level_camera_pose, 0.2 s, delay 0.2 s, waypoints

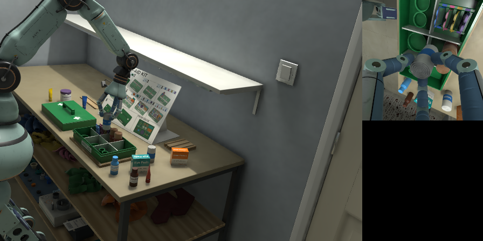R -231 635 1517, -23 94 -26, 91 30 28, 31, tips 0 -23 146, 21 11 147, -21 12 146. Base. Camera 779, 5 38 93, 99 -14 0
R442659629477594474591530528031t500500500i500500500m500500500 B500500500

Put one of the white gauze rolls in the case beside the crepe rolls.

R442664629478594474591530528017t500504498i494496497m505497498
